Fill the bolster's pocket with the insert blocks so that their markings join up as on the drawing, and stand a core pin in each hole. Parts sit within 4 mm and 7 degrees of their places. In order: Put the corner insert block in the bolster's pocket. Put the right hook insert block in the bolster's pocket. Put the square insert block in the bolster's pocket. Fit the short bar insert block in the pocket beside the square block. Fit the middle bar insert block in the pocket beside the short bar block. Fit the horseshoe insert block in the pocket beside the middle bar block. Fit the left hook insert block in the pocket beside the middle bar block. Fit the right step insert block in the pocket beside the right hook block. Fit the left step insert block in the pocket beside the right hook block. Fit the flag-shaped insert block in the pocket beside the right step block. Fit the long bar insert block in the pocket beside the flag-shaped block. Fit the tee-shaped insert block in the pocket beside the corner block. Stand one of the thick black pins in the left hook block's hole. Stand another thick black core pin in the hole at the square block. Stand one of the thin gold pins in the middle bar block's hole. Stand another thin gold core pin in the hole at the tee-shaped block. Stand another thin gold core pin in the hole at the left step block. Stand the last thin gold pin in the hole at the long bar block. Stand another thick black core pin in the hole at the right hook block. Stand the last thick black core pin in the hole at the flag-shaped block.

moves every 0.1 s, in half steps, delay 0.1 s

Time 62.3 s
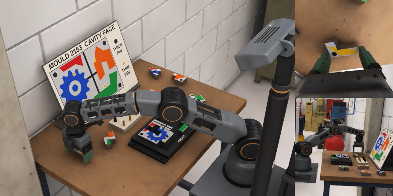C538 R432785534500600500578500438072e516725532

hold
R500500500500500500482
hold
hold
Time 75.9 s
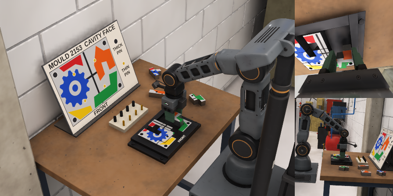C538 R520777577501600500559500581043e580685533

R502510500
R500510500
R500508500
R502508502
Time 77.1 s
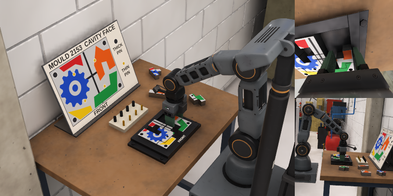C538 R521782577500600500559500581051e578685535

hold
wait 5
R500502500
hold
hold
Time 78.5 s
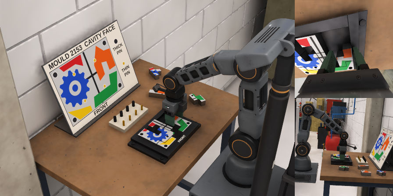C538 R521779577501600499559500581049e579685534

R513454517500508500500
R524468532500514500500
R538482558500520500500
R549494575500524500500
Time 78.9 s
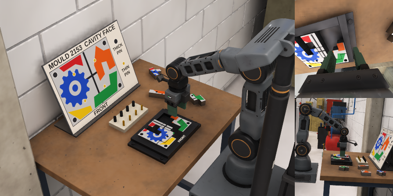C538 R526771584500600500566500575058e582685532

R556502584502528500500
R560506588502528500500
R560518590502528498500
R558532588500528498500
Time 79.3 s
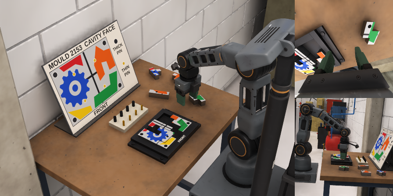C538 R538773602500600500580500560058e579685538

R549540575500526500500
R540538559502522500500
R527526538502514500500
R513512519502508500500
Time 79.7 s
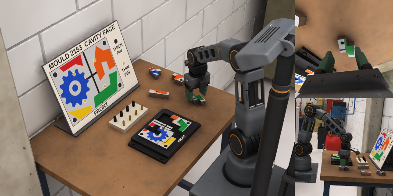C538 R546780615500600499588501547058e576687548

R505502508
hold
hold
hold
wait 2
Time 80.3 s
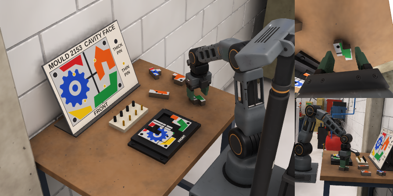C538 R547780616500600500589500546058e576687548

hold
R500506500
R500512498
R500516498
R500516500500498498492
R500512500
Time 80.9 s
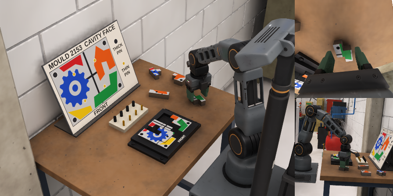C538 R547783615500600500589500546058e576688549

R500508500500500500500
hold
hold
hold
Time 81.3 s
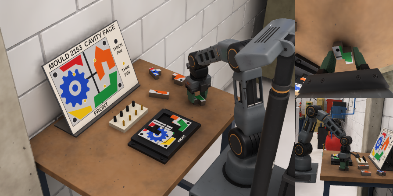C538 R547784615500600500589500546050e575688550

R500500500500500500482
hold
hold
hold
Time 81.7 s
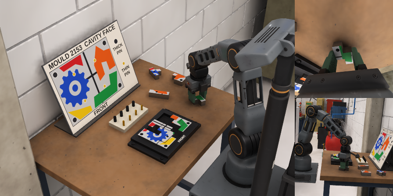C538 R547784615500600500589500546043e575688550

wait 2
R500492500
R500482500
R498462498
R498448494500504500500
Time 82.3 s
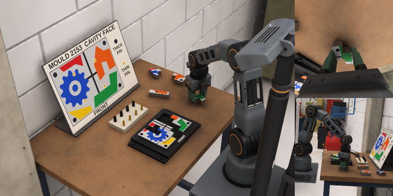C538 R547781615500600500589500546043e576687548

R491448479500516500500
R483462461500528500500
R470480434500540500500
R460492414498548500500
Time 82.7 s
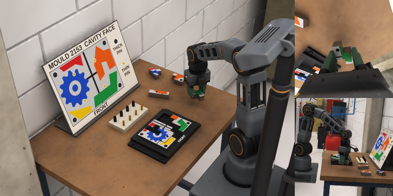C538 R543773607501600500596499529043e579686540

R455496401498552500500
R453498395498554502500
R453498395498554502500
R453498395498554500500
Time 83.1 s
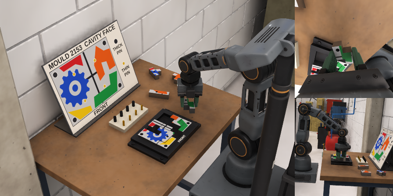C538 R534773586500600500600500491043e585685530

R453498395498556500500
R455498399498554502500
R460498412498550502500
R467498430498544500500
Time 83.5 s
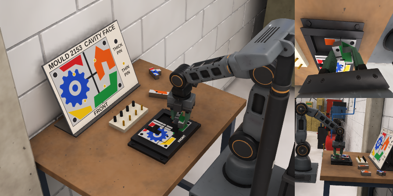C538 R525773566500600500589500454043e590685527

R479500455498530500500
R490498477498516500500
R495498492
R498498498500502500500
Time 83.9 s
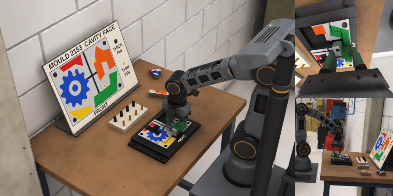C538 R522773559501600499581499442043e590685527

hold
hold
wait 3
R502500500
R504502502
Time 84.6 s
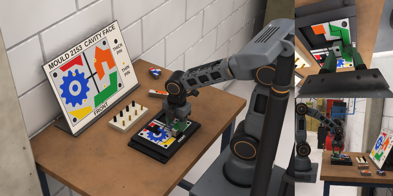C538 R522773559501600499581499442043e590685527

R504504502
R502506500
R500508500
R498508500
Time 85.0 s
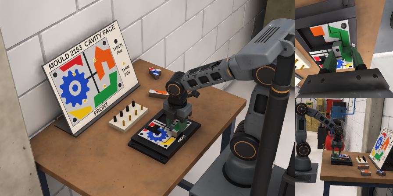C538 R522774560501600499581499442043e590685527

R498508500
R498508500
R498508500
R500510502
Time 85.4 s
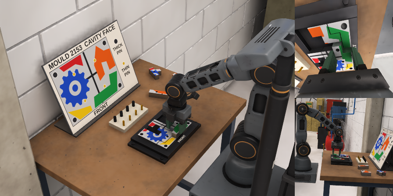C538 R522777560501600499581499442043e588685528

R500510500
R500508500
R500506498
R500504500
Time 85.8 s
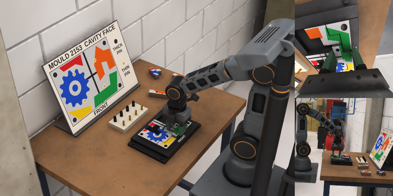C538 R522779560501600499581499442043e588685529

R500502500
hold
R502500500500500500510
R502500500500500500506
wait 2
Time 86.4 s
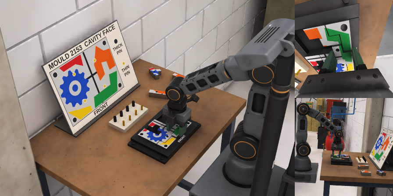C538 R522780560500600499581499442043e587685529

hold
hold
hold
hold
R500494500
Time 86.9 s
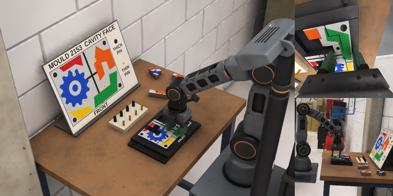C538 R522780560501600499581499442049e587685529

R500488504500504500509
R501488518500512500500
R502492536500522500500
R506496566500536500500
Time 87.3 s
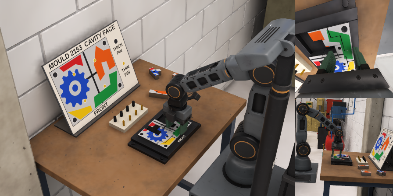C538 R522778562500600499578499437055e588685528

R510498594500548500500
R512500615500556500500
R512500623502558500500
R515500627502558500500
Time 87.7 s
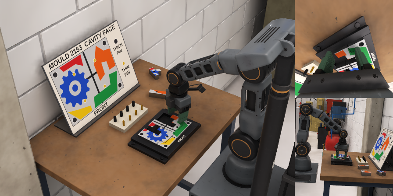C538 R525777585500600499546499411058e579685535

R515500629502558500500
R515500631502558498500
R513500627502556498500
R513500631502558500500
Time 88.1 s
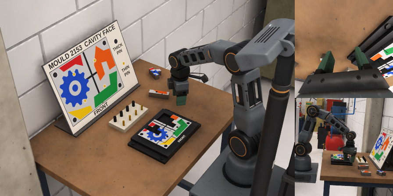C538 R528777612500600499507499400058e571689550

R513500629502558500500
R515500627502560500500
R512502625502558500500
R511512607502554500500
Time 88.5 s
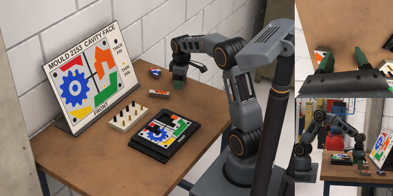C538 R530777635500600499470499405058e567694563

R508520586502546500500
R506516554502532500500
R502508528502516500500
R501502510502508500500
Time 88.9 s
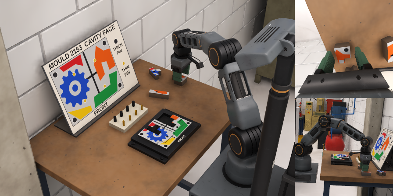C538 R532781651500600499444500417058e564704577

hold
hold
hold
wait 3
R498508500
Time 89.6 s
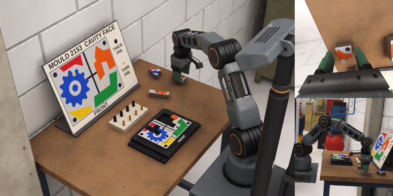C538 R532781651500600500442500418058e564704577

R498518500
R498522500
R500520500500498500492
R500514498
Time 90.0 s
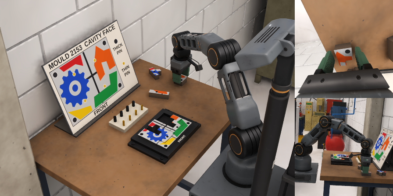C538 R532784651500600500443500418058e563705578

R500508500500500500500
R500502500
R500502500
hold
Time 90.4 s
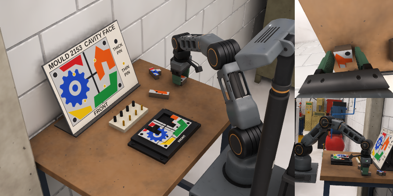C538 R532786651500600500443500418058e563705578

hold
R500500500500500500477
hold
hold
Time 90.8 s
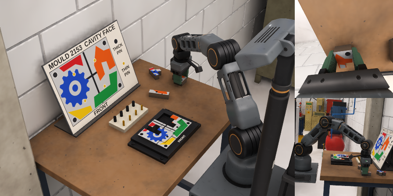C538 R532786651500600500443500418043e563705578

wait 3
R500492500
R500480500
R500458498500498500500
R498444494500490500500
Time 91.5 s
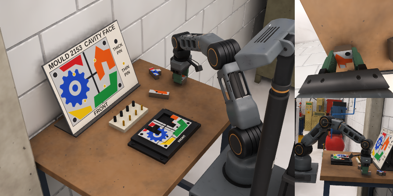C538 R532782651500600500443500418043e564704577

R495444482500470500500
R490462469500448500500
R485480449500426500500
R480492433500410500500
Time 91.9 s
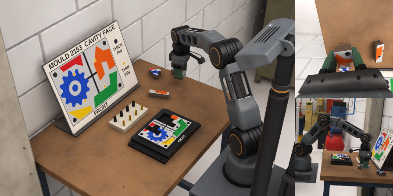C538 R530775646500600500467500406043e564701574

R479496423500402500500
R477496421500402500500
R477498419500400500500
R477498421500402498500
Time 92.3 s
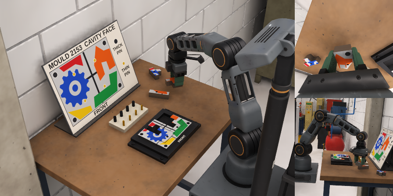C538 R525774628500600500545500411043e566693560

R479498421498402498500
R477496421498402500500
R477496421498402500500
R477496421498402500500
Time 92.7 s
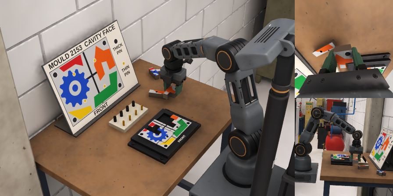C538 R521774614501600500588499453043e567690553

R477498419498400500500
R477498421498402500500
R477498421498400500500
R477498423498402500500
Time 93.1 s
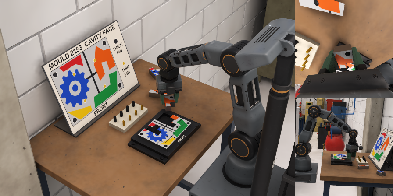C538 R516774597501600500597499523043e570688545

R481498433498410500500
R484496445498420500500
R490496467500444500500
R495498482500470500500
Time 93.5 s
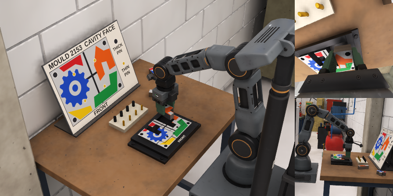C538 R512774584501600500563499578043e573686539

R498498494500488500500
hold
hold
hold
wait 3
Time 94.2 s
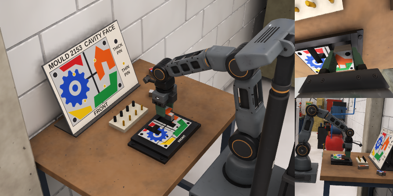C538 R512774583501600500559499581043e573686539

hold
R500498502498500500500
R500502502
R500506502
R500508500
R502508498
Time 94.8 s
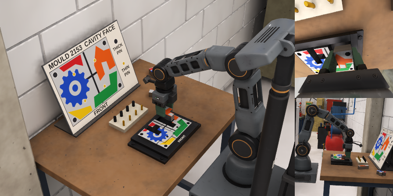C538 R512776583501600499559500581043e572686539

R502508498
R502508498
R502508500
R502508500
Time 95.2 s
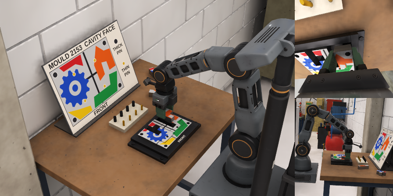C538 R512778583501600499559500581043e571687540

R500508500
R500508502
R500508504
R500508504
